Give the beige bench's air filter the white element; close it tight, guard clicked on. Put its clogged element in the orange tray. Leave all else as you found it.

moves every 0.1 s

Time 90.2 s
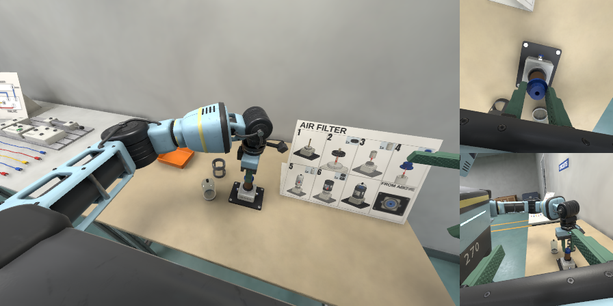C542 R571548281406507533532491594110e621603213 L517610335500600500461500408032e442560321 E515542

L500500500500551500500
L500500500500536501500
L500500500500516501500
hold
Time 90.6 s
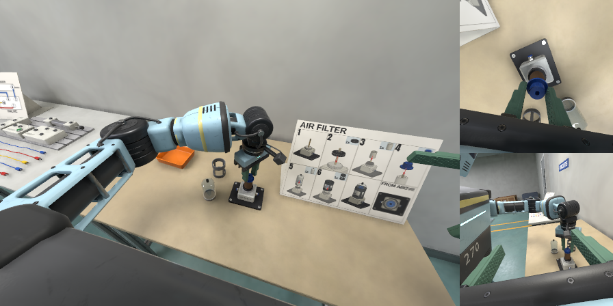C542 R571548281406507533532491594110e621603213 L517610335500600500420499440032e442558322 E515542

hold
L500499500500499500469
hold
hold
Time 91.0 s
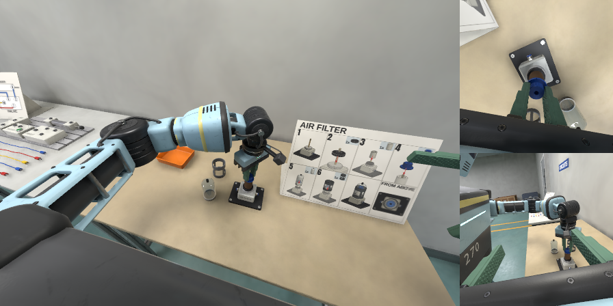C542 R571548281406507533532491594110e621603213 L517610335499600499420499440022e442558322 E515542

L501500501
L501500501500499499500
L501500501500485499500
L501500501500464499500
L501499501500452499500
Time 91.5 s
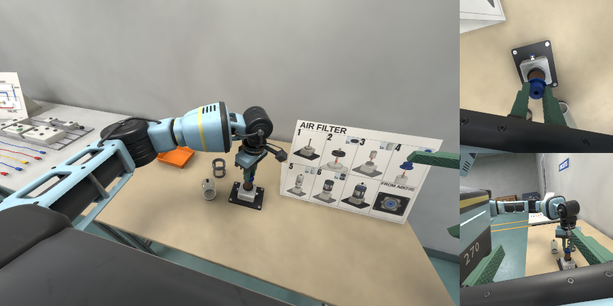C542 R571548281406507533532491594110e621603213 L517610335500600499437499422022e442559322 E515542

L501499501500449499500
L501499501501448500500
L501499501501448500500
L501499501500449499500
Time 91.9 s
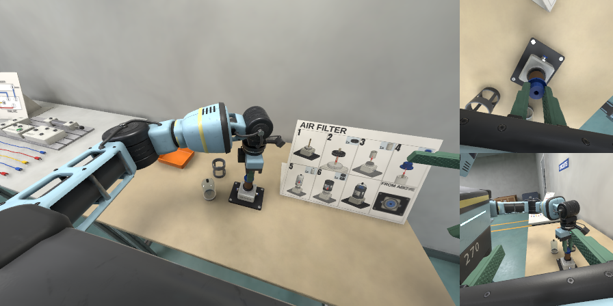C542 R571548281406507533532491594110e621603213 L517610335499600499509499400022e442561321 E515542

L501499501501448499500
L501498501501448500500
L501498501500448499500
L501498501501448499500
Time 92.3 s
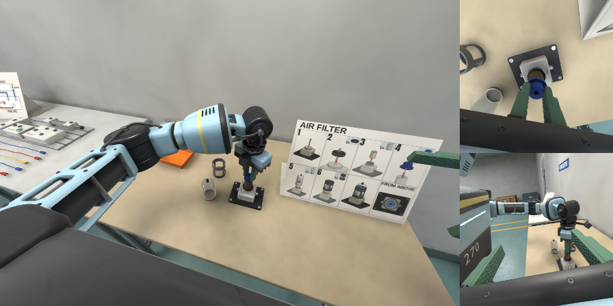C542 R571548281406507533532491594110e621603213 L517610335500600499576499435022e442563321 E515542

L501498501501449500500
L501498501500449500500
L501498501501448500500
L501498501501448500500
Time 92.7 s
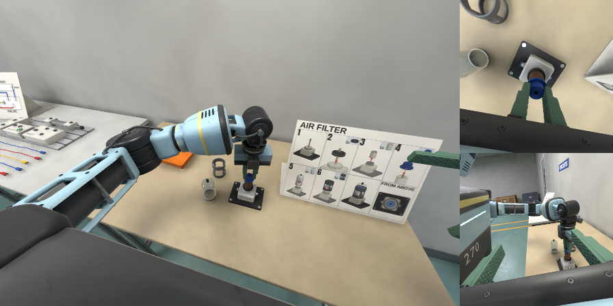C542 R571548281406507533532491594110e621603213 L517610335500600499600500506022e442565321 E515542

L501497501500448500500
L501498500500449500500
L501500500501449500500e499496501
L501500500501464500500
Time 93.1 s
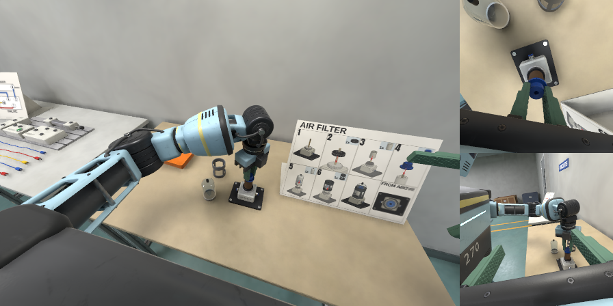C542 R571548281406507533532491594110e621603213 L517609335499600500568501574022e443565320 E515542

L500499500500485499500
hold
hold
L500493500500504500500
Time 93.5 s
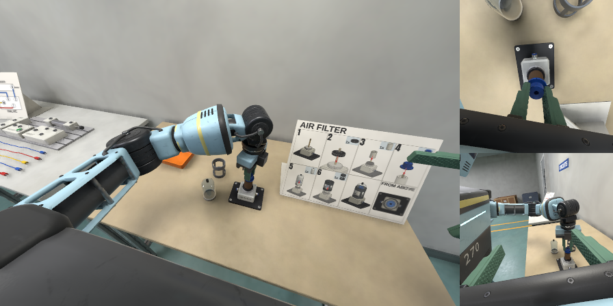C542 R571548281406507533532491594110e621603213 L517609335500600500557500582022e442565320 E515542

L498486497500509500500
L491488487500520500500
L483495477500532501500e480490502
L477507469500542501500e473491501
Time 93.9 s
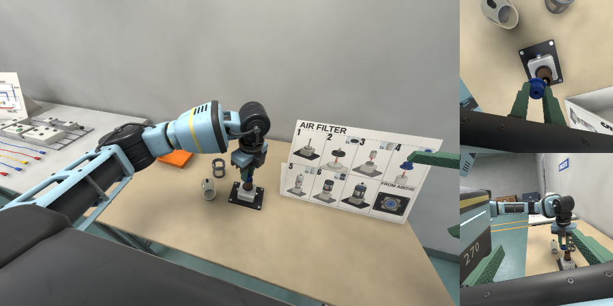C542 R571548281406507533532491594110e621603213 L514605331500600500574500567022e438562321 E515542

L475517465500548500500e471500499
L477526468499548500500
L481528473499544501500
L485527479500538501500
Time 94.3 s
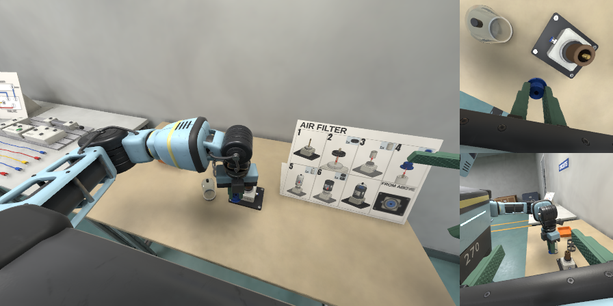C542 R571548281406507533532491594110e621603213 L503614316500600500600500496022e427564320 E515542

L489526484500533500500
L492524489500529500500
L493523491500526500500
L495522494500523500500
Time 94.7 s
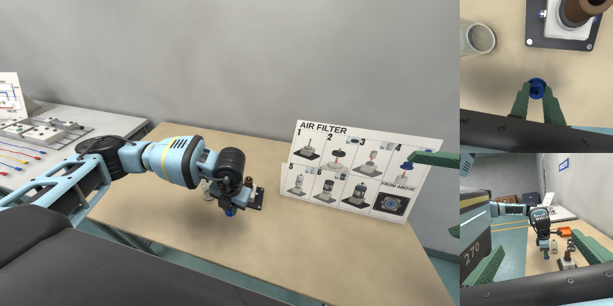C542 R571548281406507533532491594110e621603213 L499625310500600500588500452022e423569319 E515542

L497521496500522500500
L498521497500520500500
L499520499500517500500
L499517499500510500500
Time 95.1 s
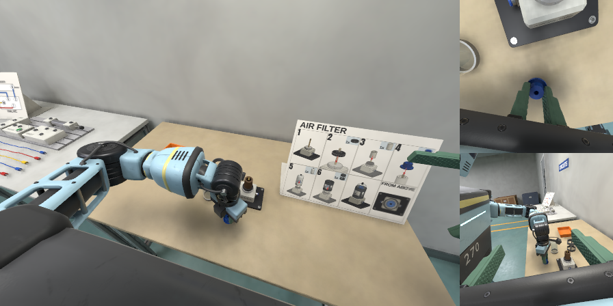C542 R571548281406507533532491594110e621603213 L498634309500600500570500428022e422572318 E515542

L500513500
L500507500
hold
hold
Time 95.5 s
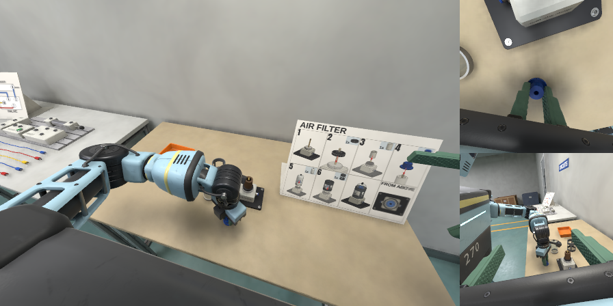C542 R571548281406507533532491594110e621603213 L498637309500600500568500426022e422574317 E515542

hold
L500500500500500500500
hold
hold
hold
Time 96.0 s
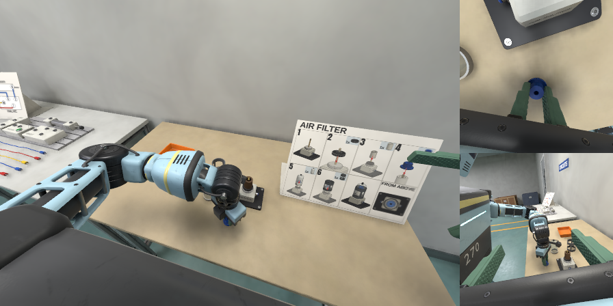C542 R571548281406507533532491594110e621603213 L498637308500600500567500426022e422573317 E515542

L500500501500500500519
hold
hold
hold
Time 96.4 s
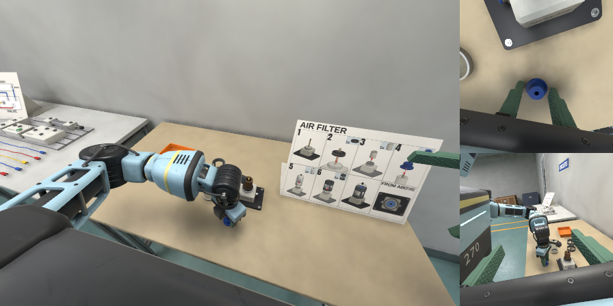C542 R571548281406507533532491594110e621603213 L498637309500600499567500426041e422573317 E515542

L500499500500500500506
L501492500501499499500
L502482502502499498500
L508470510505498496500
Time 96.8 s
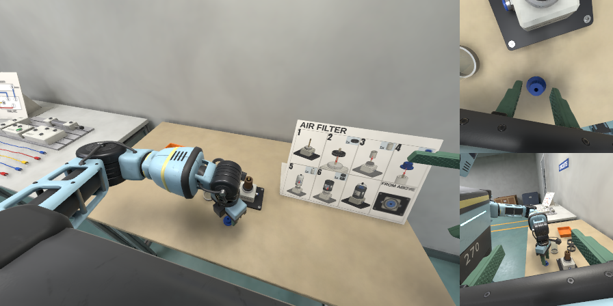C542 R571548281406507533532491594110e621603213 L499631310502600502568500427047e421572318 E515542

L515461519508497493500
L520458527510496491500
L523459532511496490500
L525463533510496491500
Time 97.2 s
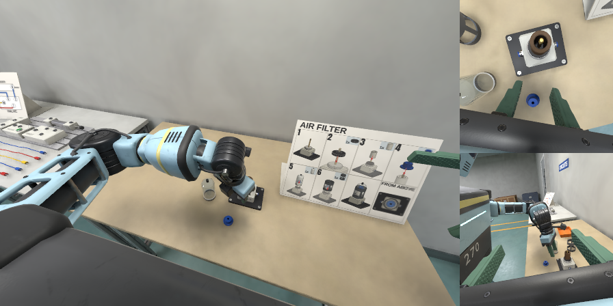C542 R571548281406507533532491594110e621603213 L508614322515597518572501431047e423564320 E515542

L524468532509496491500
L521475529508497492500
L518481525507497493500e507490502
L514492520506498495500
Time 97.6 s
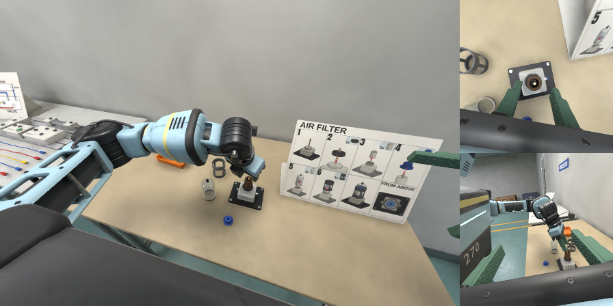C542 R571548281406507533532491594110e621603213 L517604334525592529576500435047e426560321 E515542

L511502516505499496500
L506516509503499497500
L502524503
L500528500
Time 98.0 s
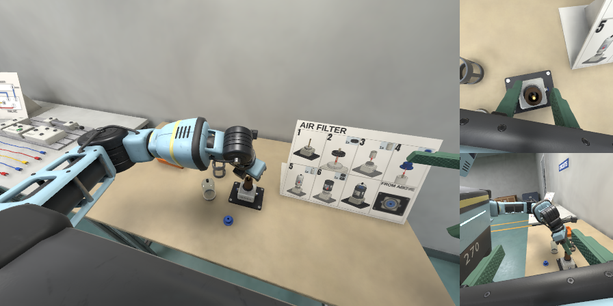C542 R571548281406507533532491594110e621603213 L519611337527591532577500436047e427563321 E515542

L500528500
L500522500
L500515500
L500508499
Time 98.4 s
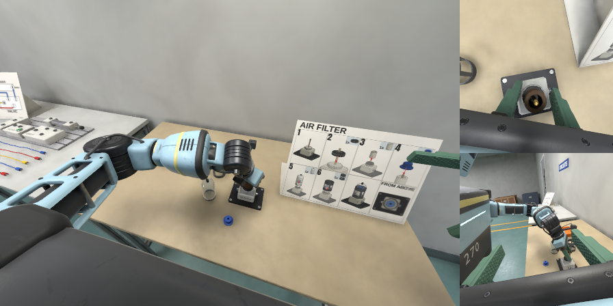C542 R571548281406507533532491594110e621603213 L519620337527591532577500436047e427568319 E515542

hold
hold
L499500500
L499500501500500500478
hold
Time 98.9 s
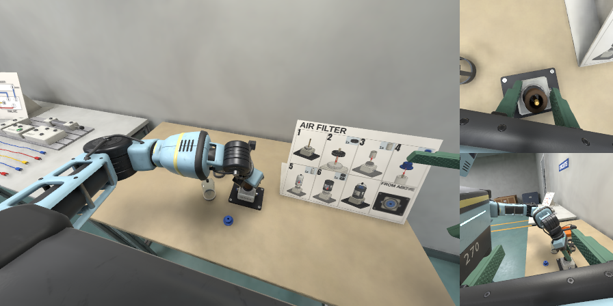C542 R571548281406507533532491594110e621603213 L519620337527590533577500436044e427569319 E515542

hold
hold
L500498500
L500488500500500500494
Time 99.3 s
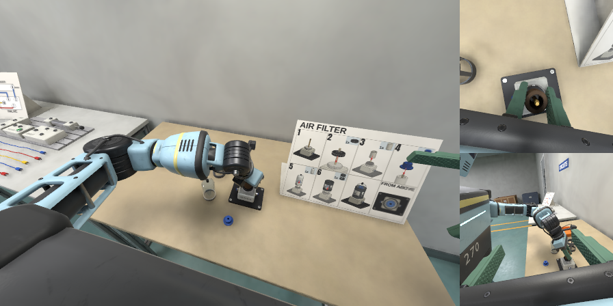C542 R571548281406507533532491594110e621603213 L519620337527591532577500436030e427568319 E515542

L500475500
L500467500
L498467501499499500500
L488475508499497500500e491484502
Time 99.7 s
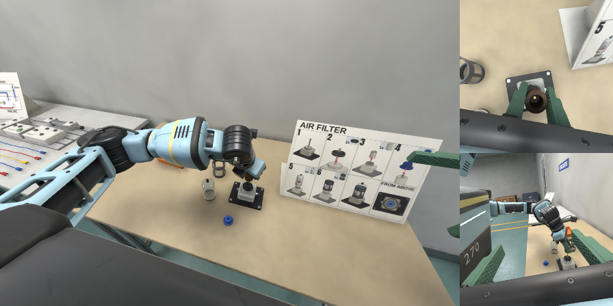C542 R571548281406507533532491594110e621603213 L519607337527591532577500436030e427563321 E515542

L475486517500494500500e480488499
L461497526500491500500
L453502532500489500500
L449508534500488500500
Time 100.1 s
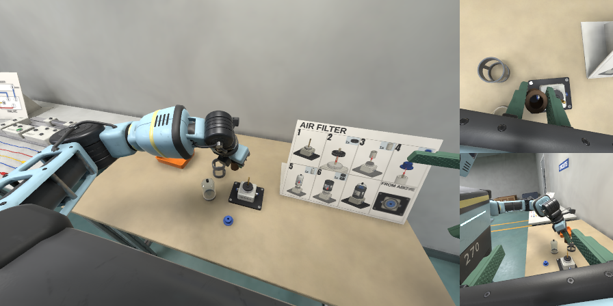C542 R571548281406507533532491594110e621603213 L504604348523591535584499446030e415560319 E515542

L449509534501488500500
L449511533501488500500
L449511533501488500500e472499488
L449512533501488500500e476498488
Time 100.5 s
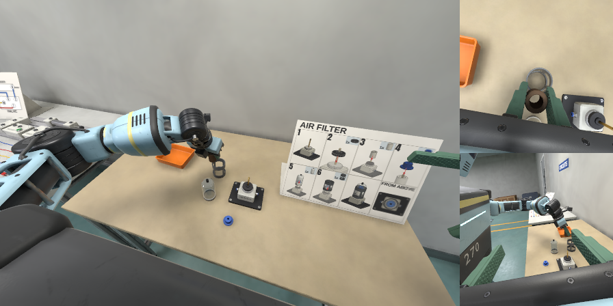C542 R571548281406507533532491594110e621603213 L482609363517590540593500462029e401560313 E515542

L449513533500488500500
L449513533500488500500
L449515533501488501500
L450514533501488501500
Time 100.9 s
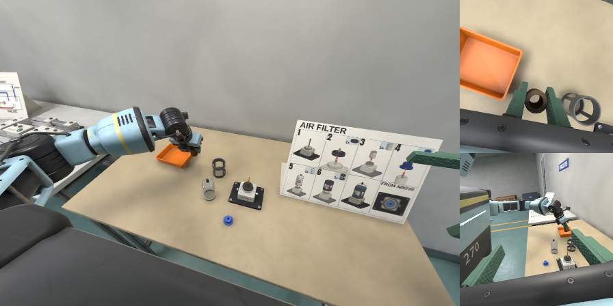C542 R571549281406507533532491594110e621603213 L460615378509590542598500480029e393562309 E515542

L450514533501488500500
L450514532501488500500
L452514530501489500500e498501499
L461511525501491500500
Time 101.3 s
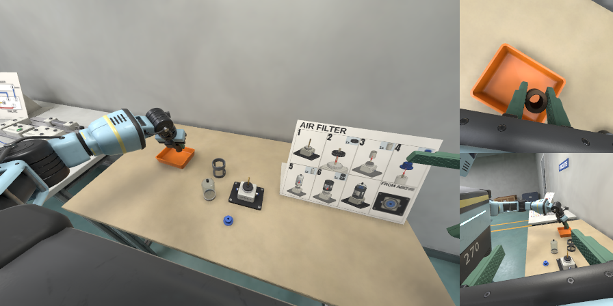C542 R571548281406507533532491594110e621603213 L438621392501590544600500497029e391563307 E515542

L472508519500493500500
L485504510
L496501503
hold
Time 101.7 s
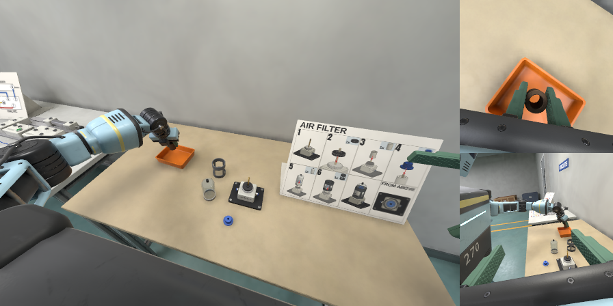C542 R571548281406507533532491594110e621603213 L430623397499590544600500504029e392563308 E515542

hold
hold
L506506493
L510513488
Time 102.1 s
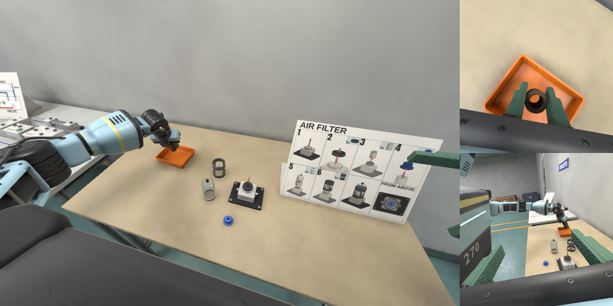C542 R571548281406507533532491594110e621603213 L432625395499590544600500503029e391564307 E515542

L507521491
L502525496
L500522499
L500516500
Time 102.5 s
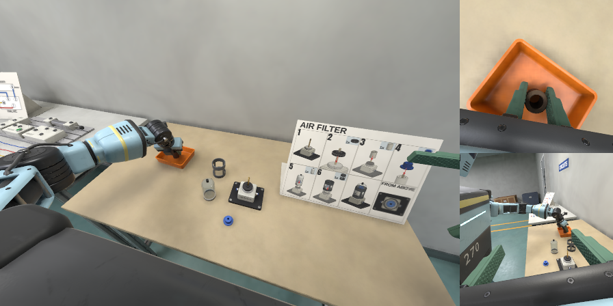C542 R571548281406507533532491594110e621603213 L433634393498590544600500504029e392568307 E515542

L501508500
hold
hold
L500501500
L500501500500500500517
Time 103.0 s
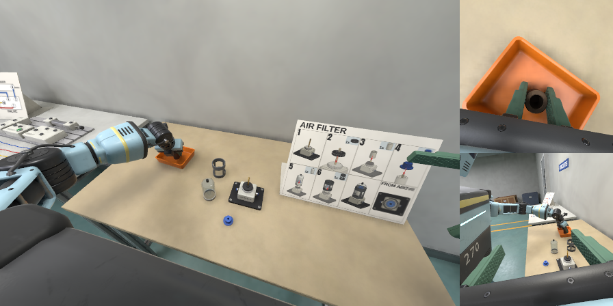C542 R571548281406507533532491594110e621603213 L433635393499590544600500504029e392568307 E515542

hold
hold
hold
L500497500
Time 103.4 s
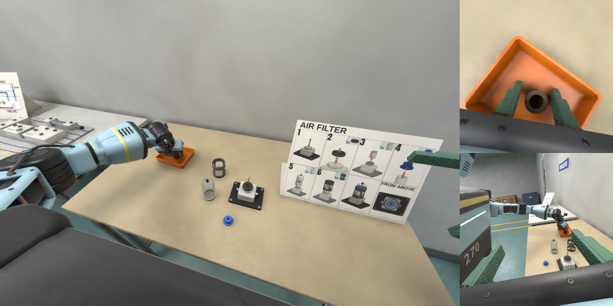C542 R571548281406507533532491594110e621603213 L433636393499590544600500504047e392569307 E515542

L500488500
L499477500500500500508
L497470498
L491469494500501500500
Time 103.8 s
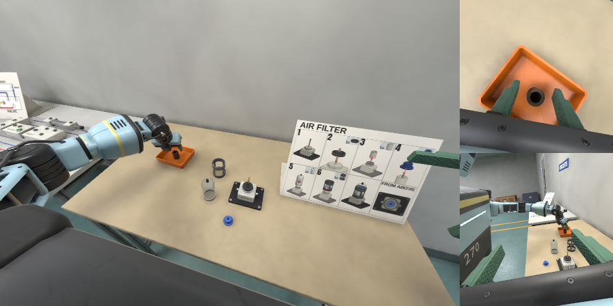C542 R571548281406507533532491594110e621603213 L432625393499590544600500503055e390565306 E515542

L479471486501503500500
L467473479501505500500
L460478474501505500500
L457481472501505500500
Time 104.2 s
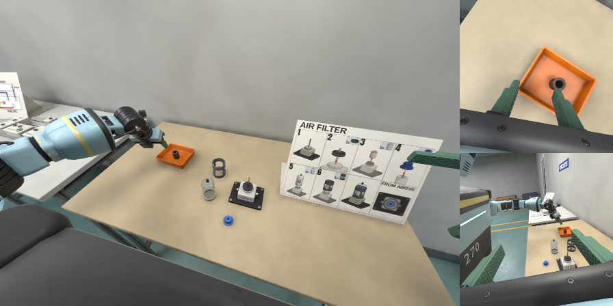C542 R571548281406507533532491594110e621603213 L418614383501589546600500497055e377559296 E515542

L456485471501506500500
L457486472501506500500
L457488472500505500500
L459489473500505500500
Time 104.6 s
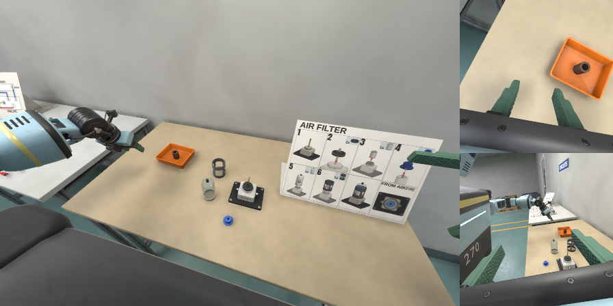C542 R571548281406507533532491594110e621603213 L398608371505588547599500488055e363553279 E515542

L466492478501504500500
L476494484500503500500
L487498491
hold
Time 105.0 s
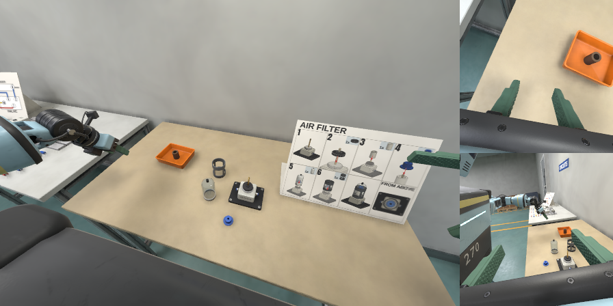C542 R571548281406507533532491594110e621603213 L390606365507588547599500484055e358549268 E515542

hold
hold
hold
B501500495
B502501486
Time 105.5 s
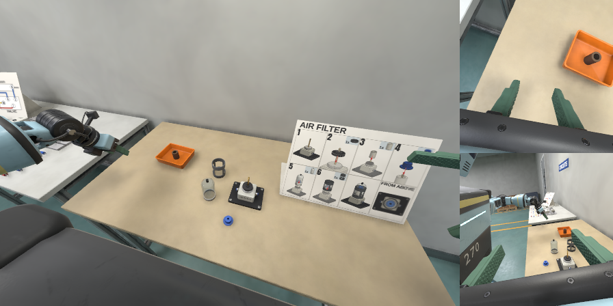C542 R571548281406507533532491594110e621603213 L390606365507588547599500485055e358549268 E515542

B503502475
L500500501 B504503465
B505504456
B506504448
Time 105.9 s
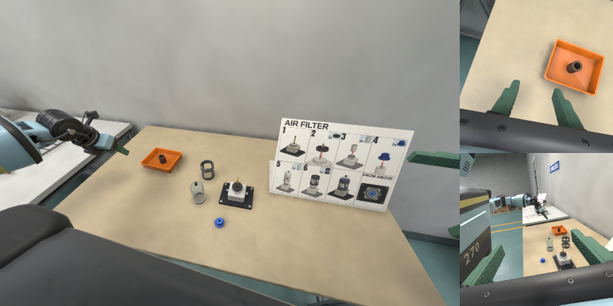C542 R571548281406507533532491594110e621603211 L390606365507588547599500485055e359549271 E515542

B506504441
B507505435
B508505429
B509505425
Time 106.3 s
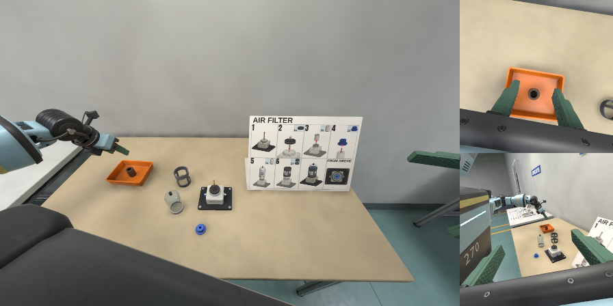C542 R571548281406507533532491594110e621603213 L390606365507588547599500485055e358549268 E515542

B509506422
B510506420
B510506421
B509505422
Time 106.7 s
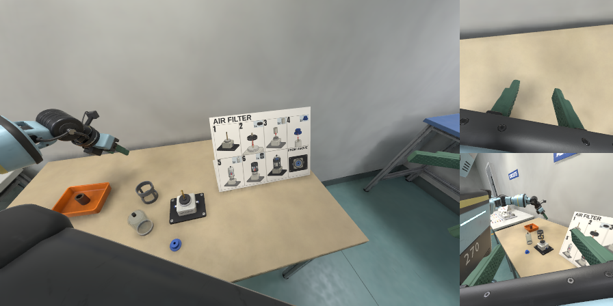C542 R571548281406507533533491594110e621603210 L390606365507588547599500485055e360549273 E515542

B508505425
L500499499501500500500 B508505429
B508505434
B507505440
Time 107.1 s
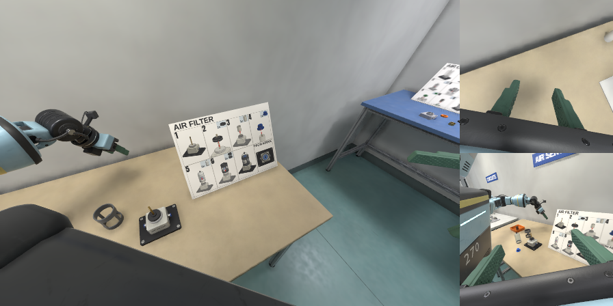C542 R571548281406507533532491594110e621603213 L389606365507588547599500485055e358549268 E515542

B506504447
B505503456
B504503465
B503502475
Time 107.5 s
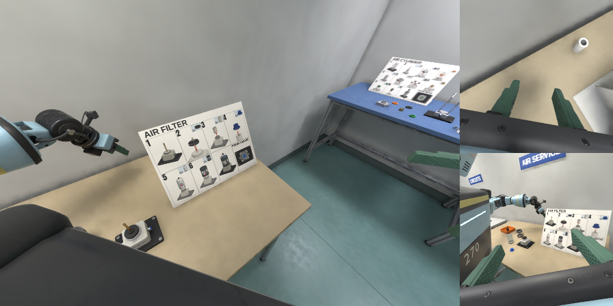C542 R571548281406507533532491594110e621603213 L389606365507588547599501485055e358549268 E515542

B502501485
L500500500 B500500494
hold
hold
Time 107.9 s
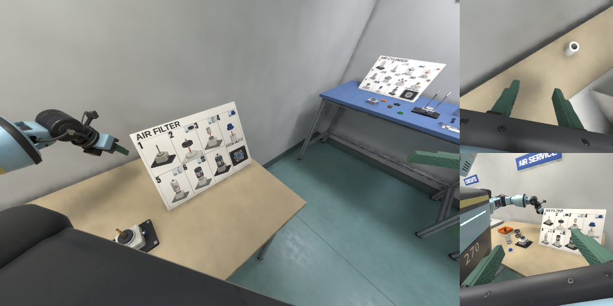C542 R571548281406507533532491594110e621603213 L390606365507588547599501485055e358549268 E515542

hold
hold
hold
hold
L501501501
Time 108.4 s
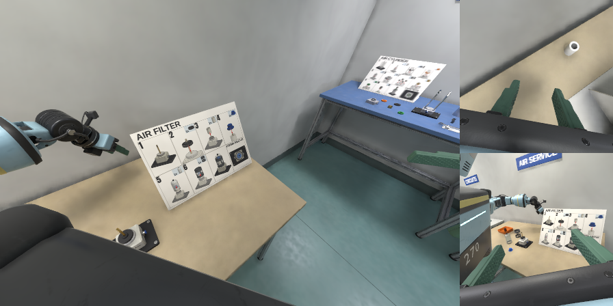C542 R571548281406507533532491594110e621603213 L390606365507588547599500485055e358549268 E515542

L508505510500502500500
L517510519500504500500
L524513527501505500500
L528515531501506500500
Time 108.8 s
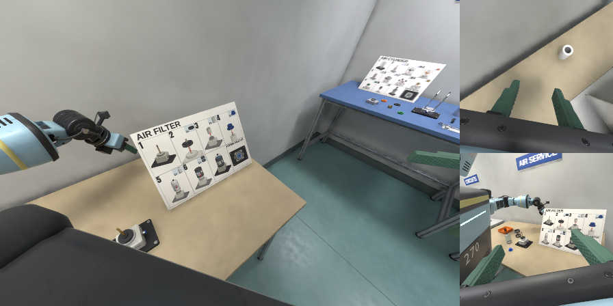C542 R571548281406507533532491594110e621603213 L396610372510588547598500480055e362552276 E515542

L529516533501507499500
L529516533501507499500
L528516532501506500500
L528516531501506500500
